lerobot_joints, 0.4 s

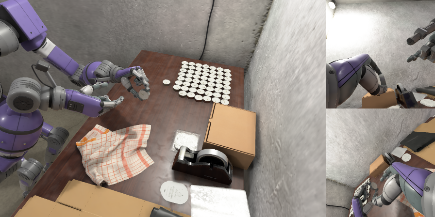R joints 77 12 -16 121 35 -82 98, 598 -7 204, 27 93 -25, 90 -33 -28, 35, tips 15 12 125, 15 81 126, 6 44 75, -10 40 67. L joints 63 20 -20 112 6 -25 40, 668 78 158, 78 -49 -39, -49 -9 -87, 20, tips 15 -22 124, 15 -69 125, 6 -45 63, -10 -43 56. Torso joints 233. Camera 868 -444 607, -17 71 -68, 96 28 4
{"right_j1.pos": 76.5, "right_j2.pos": 12.0, "right_j3.pos": -15.7, "right_j4.pos": 120.8, "right_j5.pos": 34.7, "right_j6.pos": -82.1, "right_j7.pos": 97.8, "right_grip.pos": 37, "right_thumb_x.pos": 15.3, "right_thumb_y.pos": 12.1, "right_thumb_z.pos": 124.8, "right_index_x.pos": 15.1, "right_index_y.pos": 81.4, "right_index_z.pos": 125.6, "right_middle_x.pos": 6.3, "right_middle_y.pos": 43.5, "right_middle_z.pos": 74.8, "right_ring_x.pos": -10.1, "right_ring_y.pos": 40.3, "right_ring_z.pos": 66.6, "left_j1.pos": 62.5, "left_j2.pos": 20.2, "left_j3.pos": -19.7, "left_j4.pos": 111.6, "left_j5.pos": 6.3, "left_j6.pos": -25.4, "left_j7.pos": 39.7, "left_grip.pos": 21, "left_thumb_x.pos": 14.8, "left_thumb_y.pos": -22.3, "left_thumb_z.pos": 124.1, "left_index_x.pos": 15.0, "left_index_y.pos": -68.8, "left_index_z.pos": 124.9, "left_middle_x.pos": 6.4, "left_middle_y.pos": -45.4, "left_middle_z.pos": 62.8, "left_ring_x.pos": -10.0, "left_ring_y.pos": -43.0, "left_ring_z.pos": 55.6, "t1.pos": 232.6}

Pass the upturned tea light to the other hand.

{"right_j1.pos": 80.4, "right_j2.pos": 12.9, "right_j3.pos": -24.3, "right_j4.pos": 119.5, "right_j5.pos": 33.0, "right_j6.pos": -83.6, "right_j7.pos": 108.5, "right_grip.pos": 37, "right_thumb_x.pos": 15.3, "right_thumb_y.pos": 12.4, "right_thumb_z.pos": 124.8, "right_index_x.pos": 15.1, "right_index_y.pos": 81.7, "right_index_z.pos": 125.6, "right_middle_x.pos": 6.1, "right_middle_y.pos": 43.6, "right_middle_z.pos": 75.1, "right_ring_x.pos": -10.1, "right_ring_y.pos": 40.3, "right_ring_z.pos": 66.8, "left_j1.pos": 45.5, "left_j2.pos": 4.1, "left_j3.pos": -9.7, "left_j4.pos": 122.5, "left_j5.pos": 3.4, "left_j6.pos": -21.4, "left_j7.pos": 48.2, "left_grip.pos": 5, "left_thumb_x.pos": 15.1, "left_thumb_y.pos": -33.3, "left_thumb_z.pos": 122.1, "left_index_x.pos": 16.3, "left_index_y.pos": -58.5, "left_index_z.pos": 122.3, "left_middle_x.pos": 6.4, "left_middle_y.pos": -45.4, "left_middle_z.pos": 62.8, "left_ring_x.pos": -10.0, "left_ring_y.pos": -43.1, "left_ring_z.pos": 56.3, "t1.pos": 233.2}
